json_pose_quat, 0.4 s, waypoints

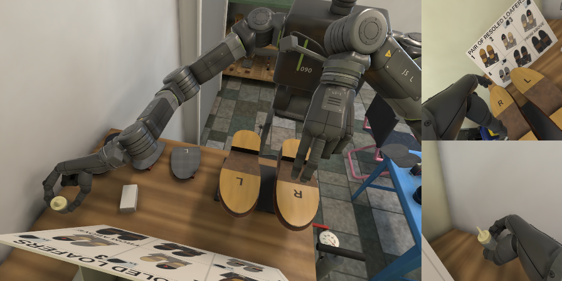R 740 -493 71, 68 -13 -72, 18 -92 34, 28, tips 15 24 124, 24 66 126, 6 67 125, -10 41 57, -22 41 52. L 530 -20 231, 0 0 -100, -100 0 0, 96, tips 15 12 123, 23 -106 124, 6 -106 125, -10 -40 66, -21 -39 60. Base. Camera 907 -87 578, -68 -23 -70, -36 93 4
{"right": {"position": [0.740, -0.493, 0.071], "rotation": [0.129, 0.915, 0.150, 0.351], "gripper": 0.028, "thumb": [0.015, 0.024, 0.124], "index": [0.024, 0.066, 0.126], "middle": [0.006, 0.067, 0.125], "ring": [-0.010, 0.041, 0.057], "little": [-0.022, 0.041, 0.052]}, "left": {"position": [0.530, -0.020, 0.231], "rotation": [0.000, 0.707, -0.707, -0.002], "gripper": 0.096, "thumb": [0.015, 0.012, 0.123], "index": [0.023, -0.106, 0.124], "middle": [0.006, -0.106, 0.125], "ring": [-0.010, -0.040, 0.066], "little": [-0.021, -0.039, 0.060]}, "base": [0.000, 0.000, 0.000]}

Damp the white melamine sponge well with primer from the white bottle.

{"right": {"position": [0.713, -0.477, 0.076], "rotation": [0.236, 0.914, 0.276, 0.183], "gripper": 0.013, "thumb": [0.016, 0.035, 0.122], "index": [0.023, 0.060, 0.124], "middle": [0.006, 0.062, 0.124], "ring": [-0.010, 0.042, 0.056], "little": [-0.021, 0.041, 0.052]}, "left": {"position": [0.530, -0.020, 0.230], "rotation": [0.000, 0.707, -0.707, -0.001], "little": [-0.021, -0.039, 0.062]}}
